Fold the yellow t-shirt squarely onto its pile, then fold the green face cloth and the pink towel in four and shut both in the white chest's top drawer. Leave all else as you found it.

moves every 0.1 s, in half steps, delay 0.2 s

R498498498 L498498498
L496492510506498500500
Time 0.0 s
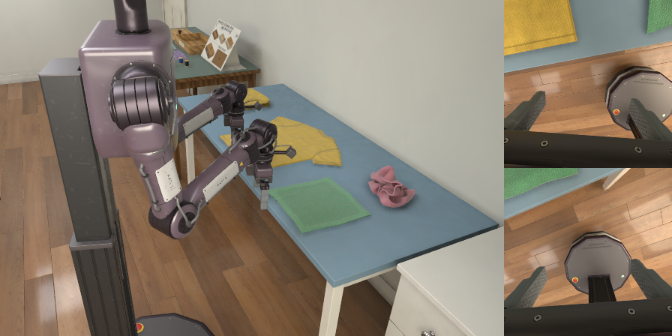C530 R514685521500600500516500401110e460653452 L492690618500600500516500401110e433654552

L493480526514496498500
L491474538518494499500
L489472542520492499500e469498539
L489472542520494501500e463494545
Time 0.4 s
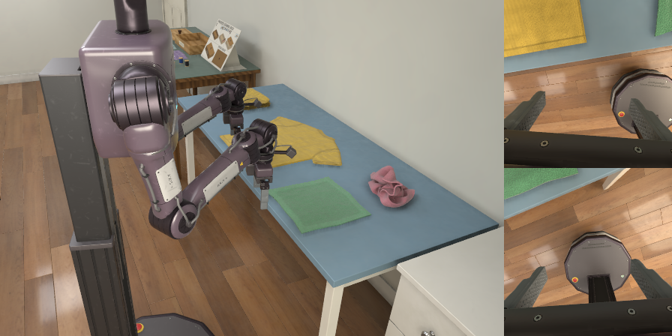C530 R514685521500600500516500401110e460653452 L491687624500600509519508402110e430654555

L489472540520494501500e467492543
L491472540522492499500
L491474540522494499500
L491474540520494499500
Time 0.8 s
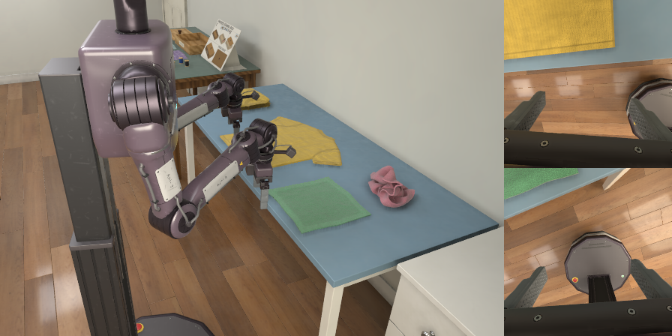C530 R514685521500600500516500401110e460653452 L489681633499597524524524406110e422652564

L489472540520494499500
L491472540520494499500
L489472540520492501500
L489472540520492501500
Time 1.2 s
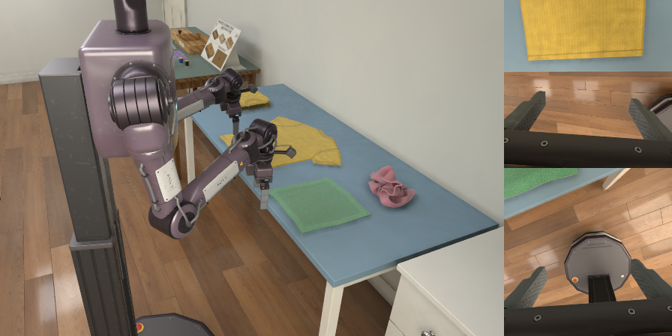C530 R514685521500600500516500401110e460653452 L487674644498591541529539413110e416650572

L489474540520494499500
L491474540520494499500
L491472540520494499500
L489472540520494499500
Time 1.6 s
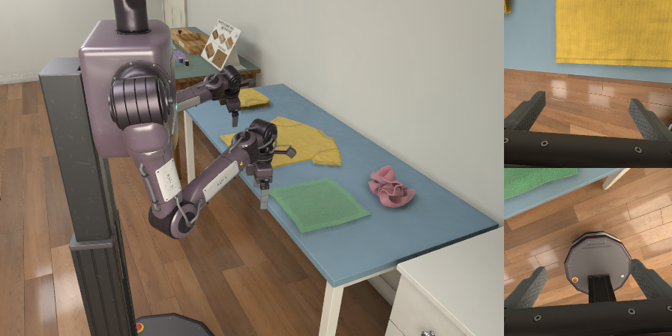C530 R514685521500600500516500401110e460653452 L486670652496585552533551420110e410645582

L489472540520492501500
L491472540520492501500
L491472540520494499500
L491480528516496498500
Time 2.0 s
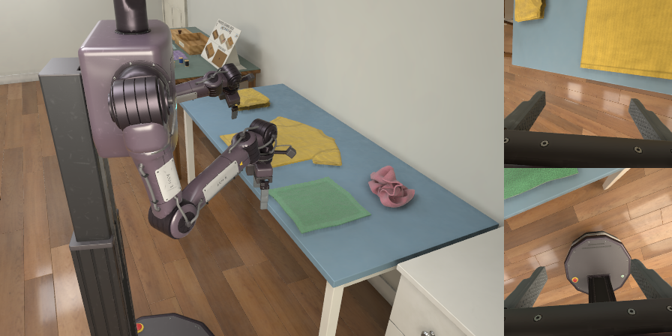C530 R514685521500600500516500401110e460653452 L484663663493575566538563432110e405637592

L496490510
L498496500
hold
hold
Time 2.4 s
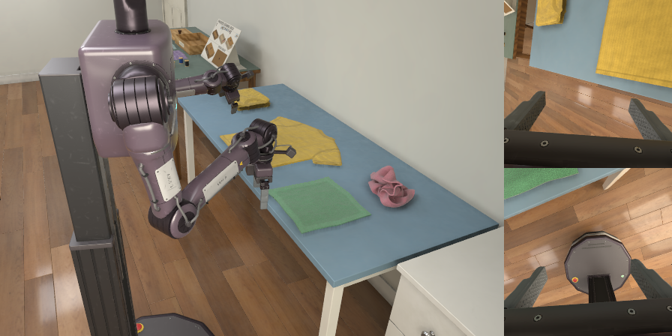C530 R514685521500600500516500401110e460653452 L483662666492571570539566436110e403633596

hold
L496496498
L494496496
hold
hold
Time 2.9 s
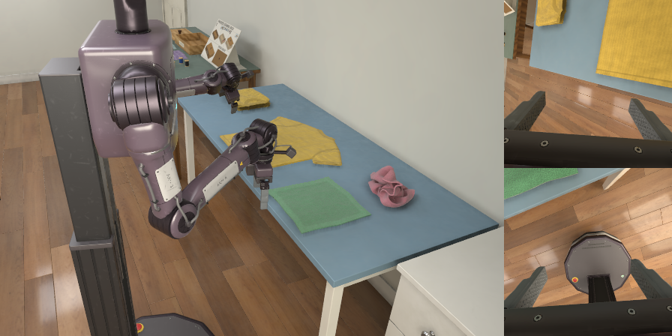C530 R514685521500600500516500401110e460653452 L483661666492571570539566436110e403634595

hold
R496504488500496500497 L525508475494498496500
R493508478502490498494 L551518454488498492495
R491510474502488498500 L562522446486498490500
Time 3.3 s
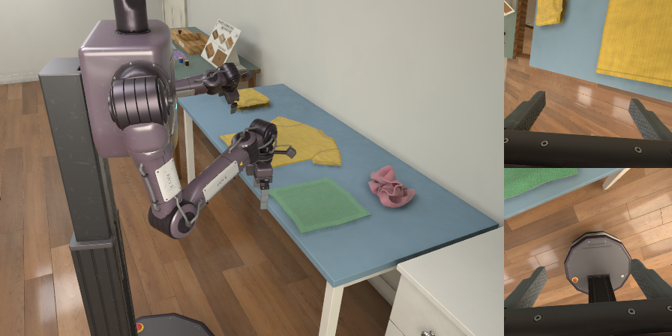C530 R514685521500600500517500402110e459653452 L485662664493573568540565435110e405634595

R491508474500488498491 L560522444486498490493
R491508476500488498500 L556522442486498490500
R491508478500490500500 L552520446488498492500
R492506486500494500500 L531512467492498494500
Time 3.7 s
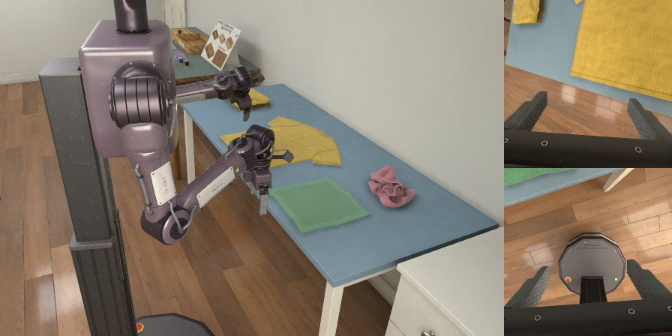C530 R513687515501600501527500404101e455654447 L498668652497580560546554430103e414639594

hold
R496498498500500500497 L498498498500500498497
R494502492500496500500 L515504480496500496500e514510488
R493506482502492498497 L537514455490498494500e533518481
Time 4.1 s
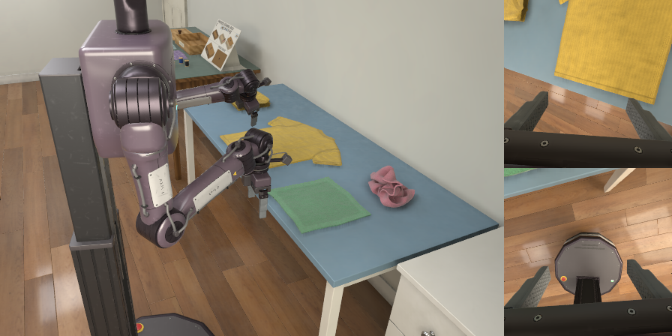C530 R512688514501600501529500404098e454654446 L503669648499582557548551428100e417641593

R493510474502490498500 L550520439488498492500e539520481
R493510474500488500497 L552520436486498490495e539518481
R493508476500488500500 L550518437486498490500e537516477
R491508476500490498500 L548518437486498490500
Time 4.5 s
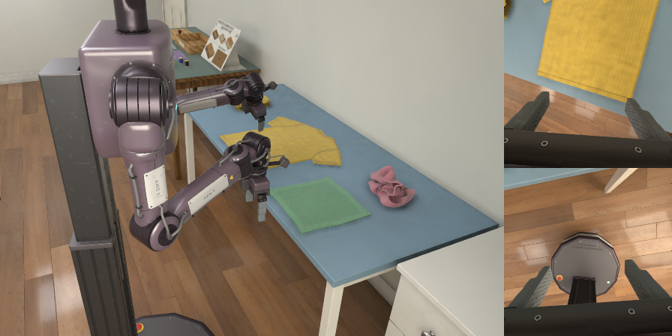C530 R510690509502600502537501407092e450654442 L514674635504587549553540425095e424644589

R489510476500490498500 L544520435486498490500
R491510476502488498494 L544518433486498490495
R491510476502488498500e474500493 L542518433486498490500
R491510476500488500500e474498495 L540518431486496490497
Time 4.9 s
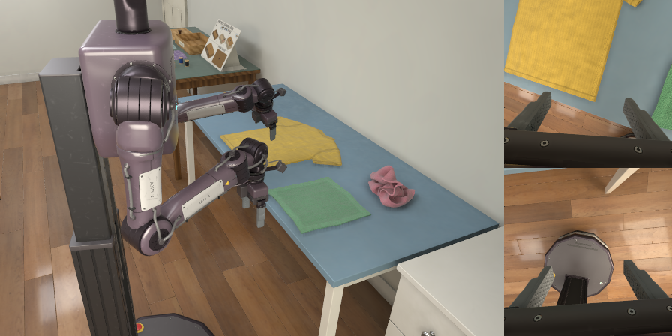C530 R509692504503600502544501410086e446654438 L523678622509591541556529423090e431647583

R491508476500490500500e478498495 L538516429490494492500
R491508476500490498495e478496493 L536516429492494496496
R491510476500488498500 L534516429492494498500
R491510476502488498497 L534516427494492498497
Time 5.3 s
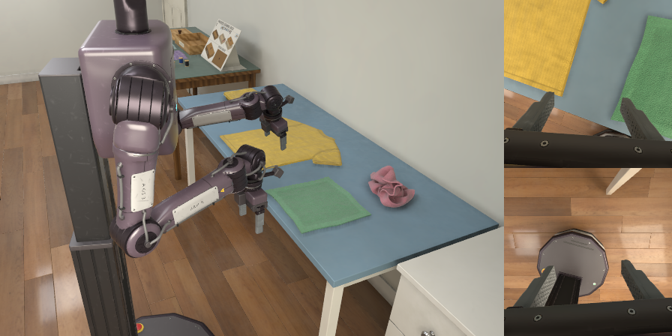C530 R507695499504600503553500415081e440653437 L533683605513594533561519423083e437649579

R491510476502488498500 L534516425494492498500
R491508476500490500497 L534514425494492496497
R491510476500490500500 L534514423492492496500
R491510476500488498497 L534516423492492498496
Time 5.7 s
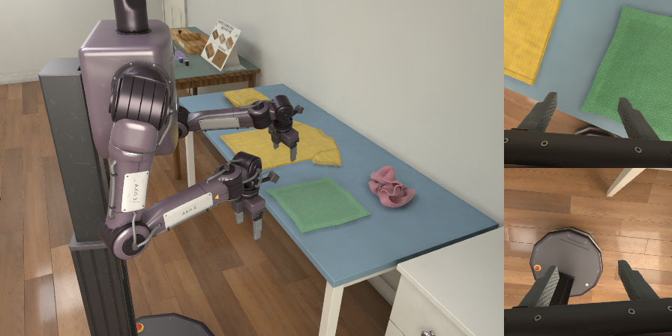C530 R505697494504600504559501419075e435652434 L540687591513595530566515426077e444649578

R491508476500488498500 L534516421494494498500
R491508476502490498497 L532514421494494498497
R491510478502490498500 L530514421492492498500
R491510478500488500497 L528514419492492498497
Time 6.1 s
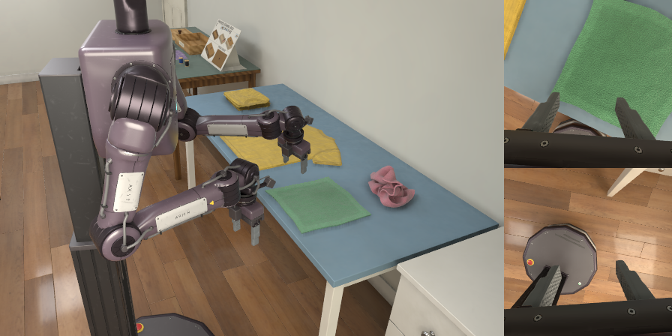C530 R504699489505600505566501425069e430650431 L548690574512596526570510429070e453648572

R491510478500488500500 L528512417494492498500
R491510478500488498497 L529512415494492498496
R491510476500488498500 L527512415492492498500
R491508476502490498497 L525512415492492498497
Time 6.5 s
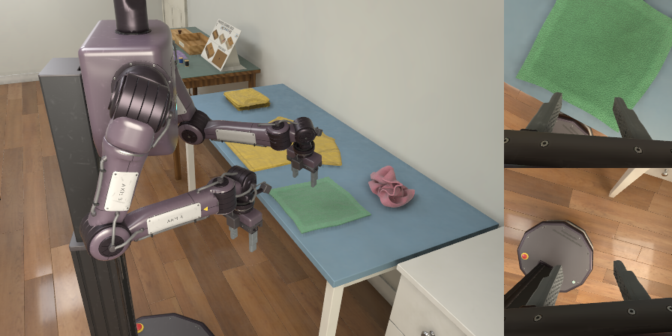C530 R502701485505600506573500431063e426649429 L555694556512597522575506434063e462647564

R491508478502490498500 L523512413494492498500
R491510480500488498500 L521512415494492498500
R492506484 L514506440494496498500
L505500476
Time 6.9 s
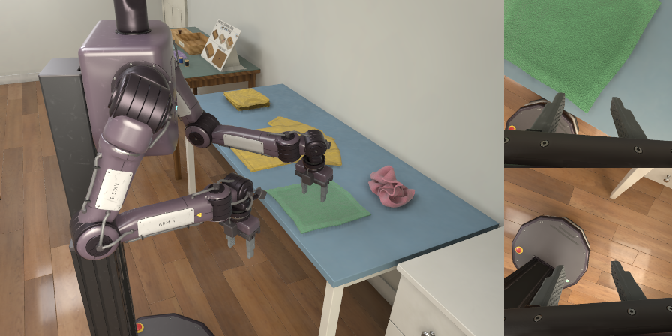C530 R500704479505600507578500438060e421647428 L561697536512598518579502439060e469644553

R498500502500500500500 L498500498
hold
hold
R498498500
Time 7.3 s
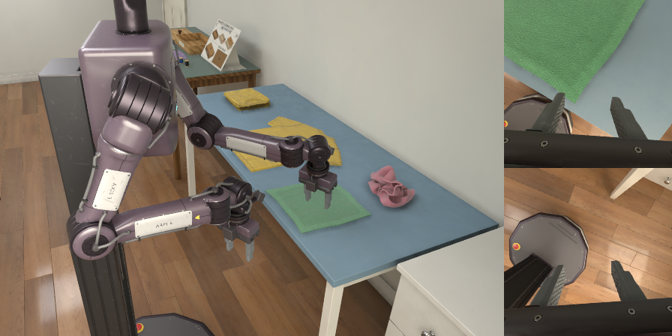C530 R500704479505600507579500439060e421646428 L562697533512598517579500439060e470644552

hold
L498498502
R496498500
hold
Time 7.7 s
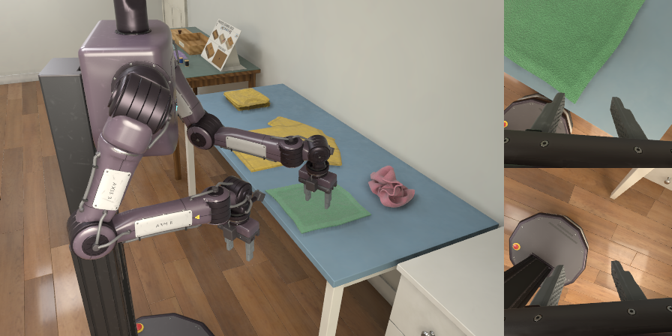C530 R500704478505600507579500439060e421646428 L562697533512598517579500439060e470644552

hold
hold
B500502499
B500506498
B501512496
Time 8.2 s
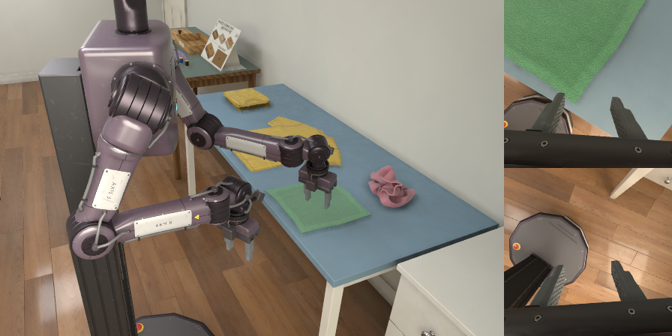C530 R500704478505600507579500439060e420646428 L562697533512598517579501439060e470644552

B502518494
B502523492
B502528490
B503533488
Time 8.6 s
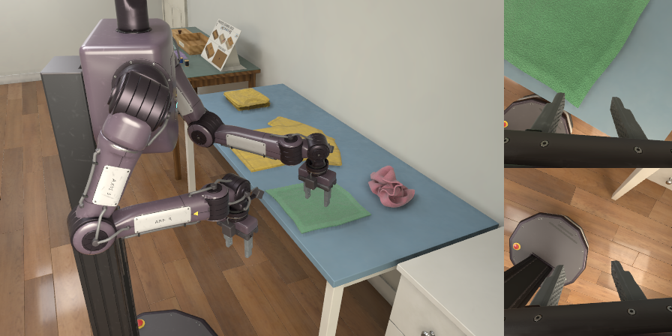C530 R499704484506600507578500437060e419646436 L562697538513598516578501437060e470644558

B503538486
B504543485
B504547484
B505551482
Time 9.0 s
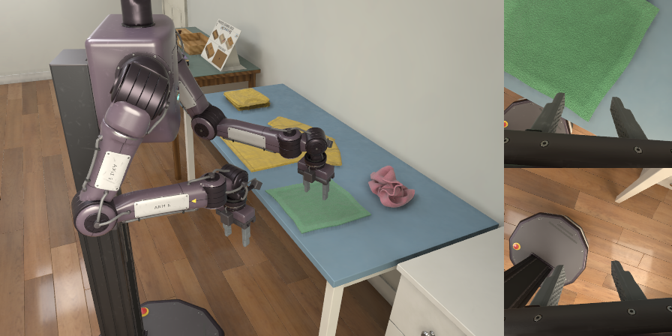C530 R497704498506600507575500434060e415646453 L562697549513598516575501434060e472644573

B505554481
B505557480
B505560478
B506563477
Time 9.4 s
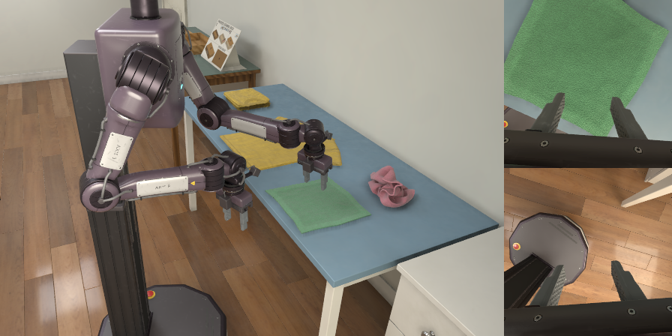C530 R496704518506600506571500430060e411646477 L564697565514598515571501430060e475644594

B506565477
B506567477
B506568476
B507569475
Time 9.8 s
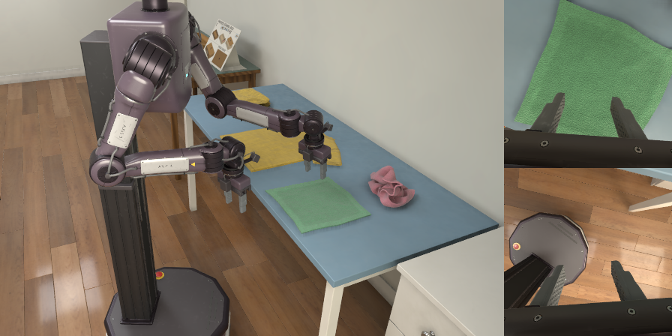C530 R496704545507600506565500424060e408646507 L567697586515598514565500424060e480644619

B507569475
B507568476
B506568476
B506567476
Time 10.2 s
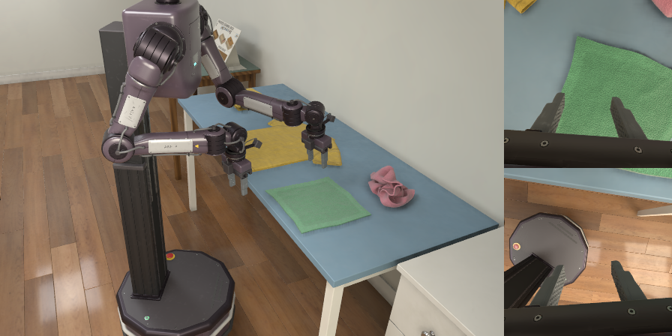C530 R498704567507600505560500420060e408646539 L572697604516598513560500420060e488644645

B506565477
B506563478
B506561478
B506558479
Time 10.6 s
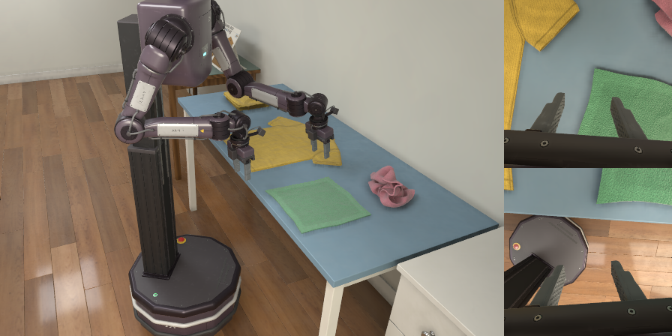C530 R501704591507600505554500416060e410646570 L578697622517598511554500416060e497644670

B505555480
B504552482
B504548483
B504543485
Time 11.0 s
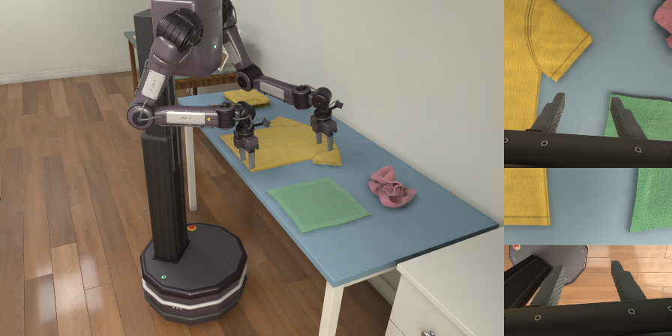C530 R506704611508600504549500413060e413646595 L584697637518598510549500413060e507644690

B503539486
B503534488
L498498498 B502529489
B502524491
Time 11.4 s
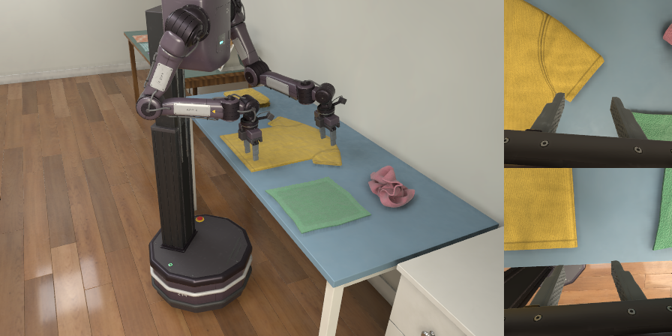C530 R510704627508600504544500410060e416646614 L589697649518598509544500410060e514644704

B501519493
B501513496
B501507498
hold
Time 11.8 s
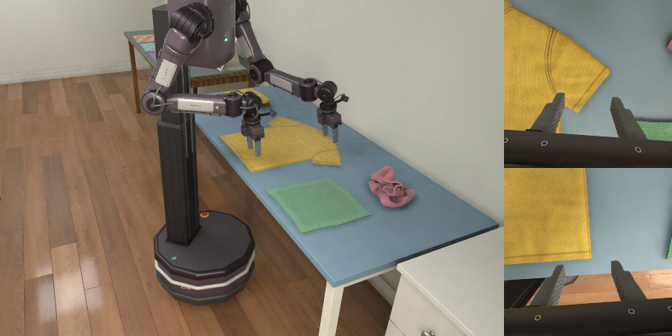C530 R512704632508600504543500410060e418646622 L592697653518598509543500410060e518644711

hold
hold
hold
hold
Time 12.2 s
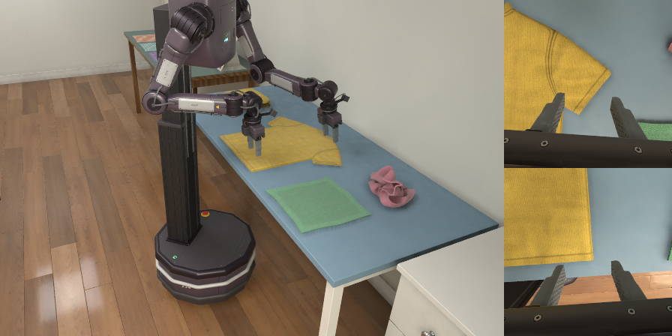C530 R512704632508600504543500410060e418646623 L592697653518598509543501410060e518644711

hold
hold
hold
hold
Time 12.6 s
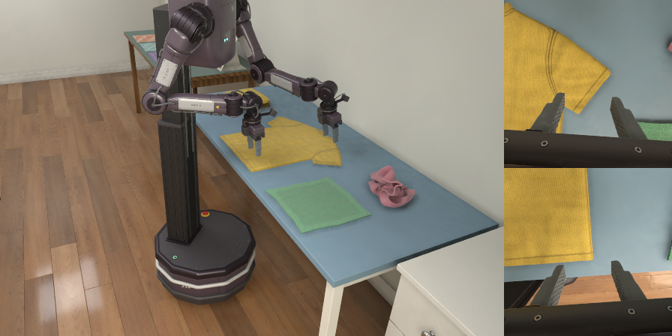C530 R512704632508600504543500410060e418646623 L592697653518598509543500410060e518644711

R496510502500500502497 L506516498500500502497
R494522504500500504495 L512534494498500504496
R494526506500500504500 L514540490498500506500
R492526506500500504500 L512538490498500506500
R494524506500500504500 L510534492498500506500
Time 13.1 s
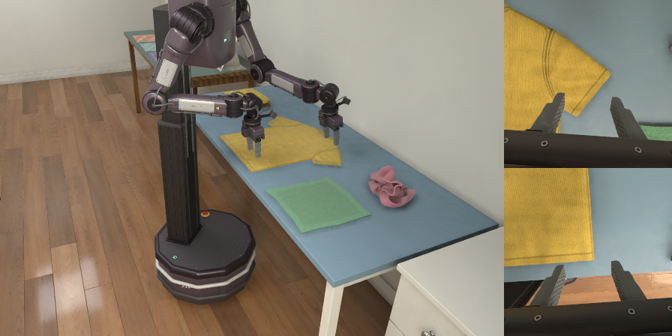C530 R511708633506600504543501410060e419647622 L594704652515598508543501410060e519642706

R494522506500500504496 L510532494500500506500
R494520504 L508530496500500504500
R494520504498500502497 L508530496498500504500
R496520504498500504500 L506526496498500506494
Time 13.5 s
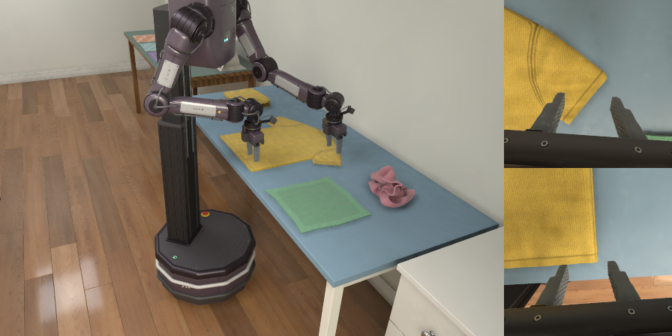C530 R510713633503600504543502410051e420647620 L597711650511599508543503410060e522638700

R498518504500500504500 L506522498498500506492
R498518504500500504500 L504522500498500506500
R498516504500500504500 L500520502498500504500
R498516502 L498516500498502502500
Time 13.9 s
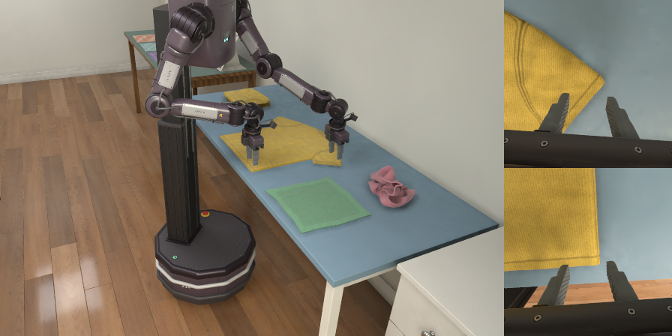C530 R509717634500600503542503409048e422648618 L598717649507600507543503410048e527632696

R498514502500500500497 L496514502
R498514502500500500497 L498512502500500500500
R498512502500500500497 L498514502
R498512500 L498512502
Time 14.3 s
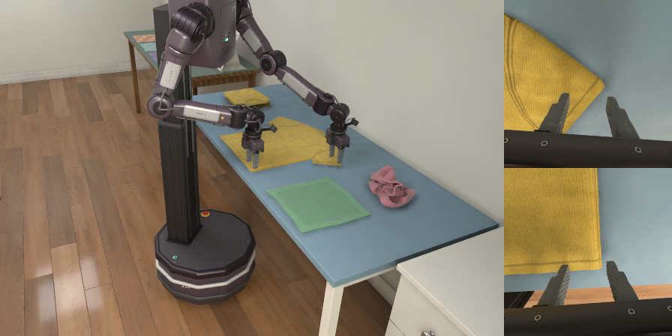C530 R509721634499600503542503409048e423648618 L599722649505600506542504409048e530628694

R498512500 L496510504e518480497
R498512502 L496506504e514486500
R498510502 L496502506e514486502
hold
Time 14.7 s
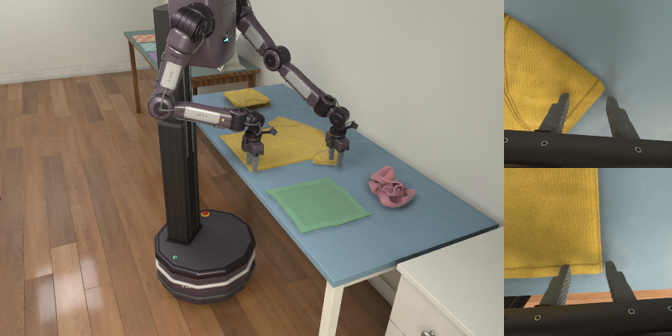C530 R509724634498600503542504410045e424649617 L599724649505600506542504409048e533624692

L496498506
hold
L496496502
hold
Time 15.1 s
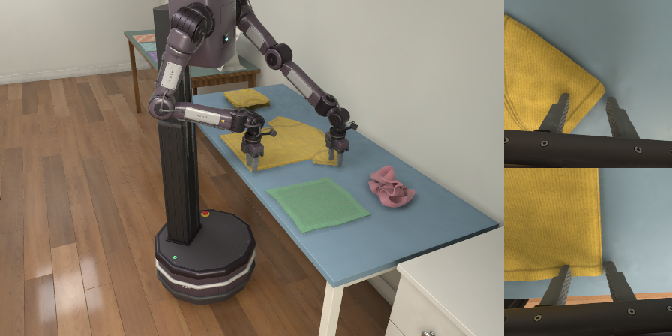C530 R509725634498600503542504409045e424649616 L599725649505600506542504409048e534622692

hold
hold
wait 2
L496494504
hold
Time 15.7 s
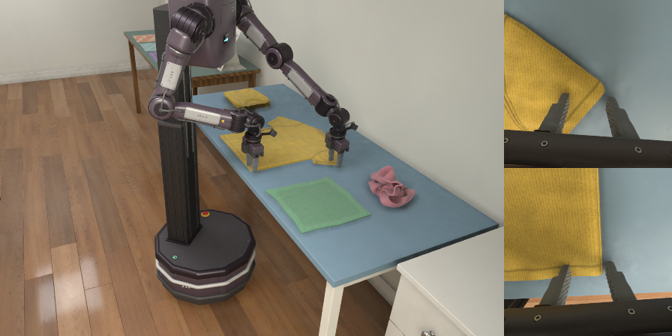C530 R509725634498600503542504409045e424649616 L599725649505600506542504409048e535622692

hold
hold
R500502502 L496498506500500498500
L496500506500500496500
R498502502 L496500506502500496500
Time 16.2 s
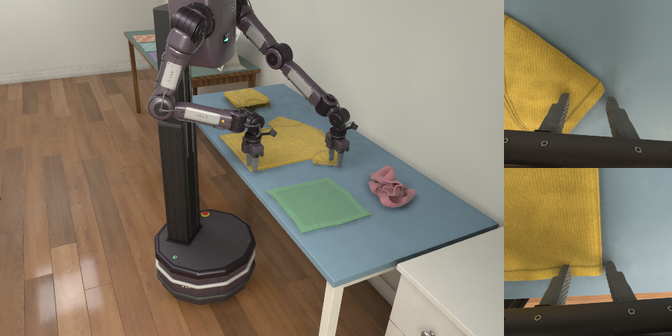C530 R509725634498600503542504409045e424649616 L599725649505600506542504409048e534623693

R498502502 L496500506502500496500
R498504500 L496500504502500496500
L496502504502500496500
L498498504
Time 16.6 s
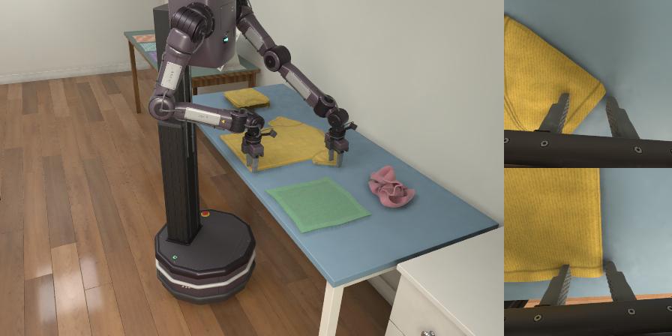C530 R509726634499600503542504409045e425649616 L599726649508599508542504410048e532626694

R498502502
hold
hold
R498502500500500500494 L496498504500500500493
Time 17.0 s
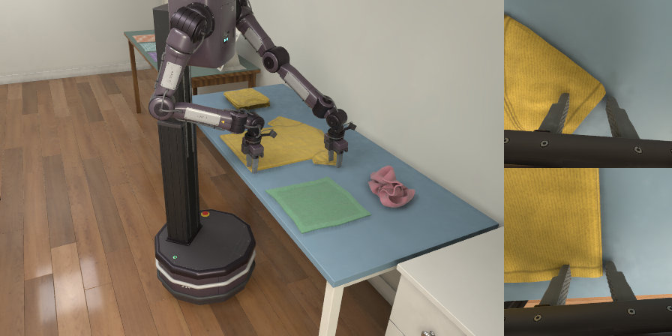C530 R509726634498600503542504409045e425649616 L599726649509599509542504410048e532626694

hold
hold
hold
hold
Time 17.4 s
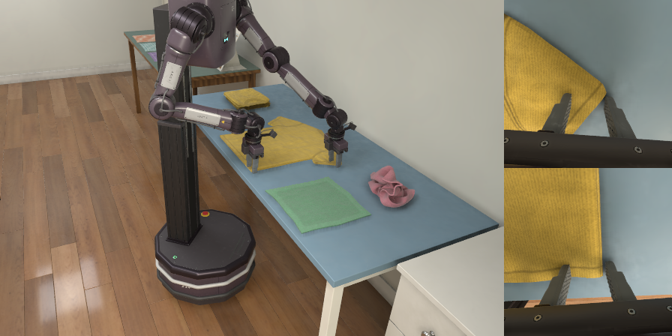C530 R509726634498600504542504410039e425649616 L599726650509599509542504410041e532626694

hold
R500502500498500500491 L496500502500500498490
R498502502498500500490 L496500504498500498490
R496504504500500500494 L494500508498500500495
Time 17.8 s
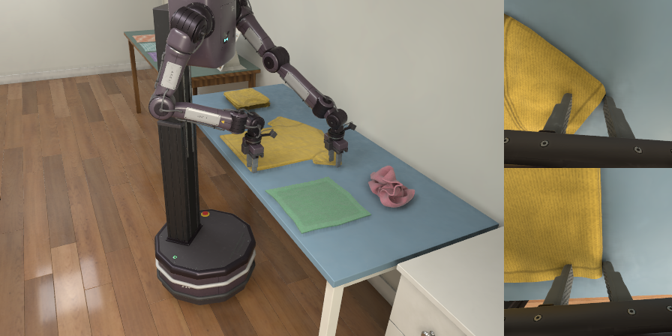C530 R509726634498600503542504410029e425649616 L599726650510599509542504410031e531626694

R496504506 L494500510
R496504508498500500494 L494500512500500500490
R494504508 L494500510
R494504506500500498493 L496500510500500500490
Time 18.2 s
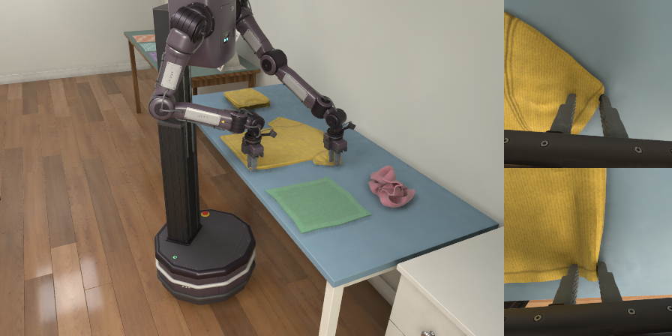C530 R509726635498600503542504409018e425649616 L598726651510599508542503409025e529631697

R494504508 L496502510500500500490
R496504506500500500496 L494502510500500500490
R494504508 L494500510500500500490
R494504508 L496502512
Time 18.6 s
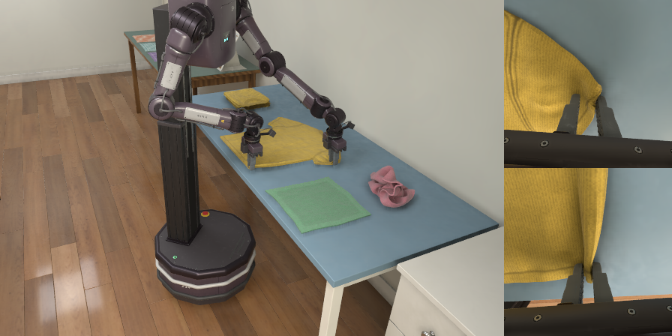C530 R508726636499600504542504409006e424648615 L597726652510599508542503409021e528633699

R494504508 L496502510500500500491
R494504508 L494502510500500500494
R494504508 L494502510
R494504508 L496502510
